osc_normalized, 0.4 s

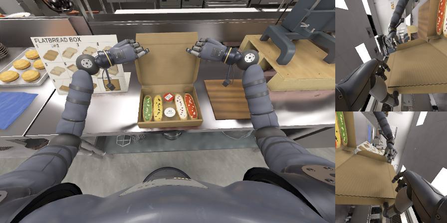R 638 -169 241, 86 38 -34, -23 89 39, 42, tips 16 8 116, 15 88 120, 6 44 74, -10 40 66, -21 39 60. L 644 85 243, 85 -42 -33, 28 87 -40, 42, tips 15 -8 115, 14 -87 120, 6 -44 74, -10 -40 66, -21 -39 60. Base. Head -4 57. Camera 120 -5 538, 54 -4 -84, -7 -100 0

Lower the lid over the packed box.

[-0.226, 0.013, 0.102, 0.329, -0.108, 0.197, 0.02, 0.006, -0.029, 0.012, 0.003, 0.020, -0.002, 0.000, 0.000, 0.000, 0.000, 0.000, 0.000, 0.000, 0.000, 0.000, -0.229, 0.013, 0.103, -0.329, -0.088, -0.186, 0.04, 0.019, 0.029, 0.011, 0.003, -0.025, 0.002, 0.000, 0.000, 0.000, 0.000, 0.000, 0.000, 0.000, 0.000, 0.000, 0.000, 0.000, 0.000, 0.000, 0.000]
